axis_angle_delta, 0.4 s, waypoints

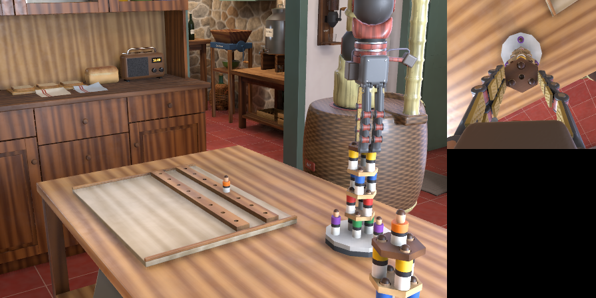R 355 539 240, 0 0 -100, -28 -96 0, 57. Base. Camera 981 1478 537, -30 -91 -28, -95 32 -2

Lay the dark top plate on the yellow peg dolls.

position: 0.0 -0.1 0.0; gripper: 6.8
base: 0.0 0.0 0.0
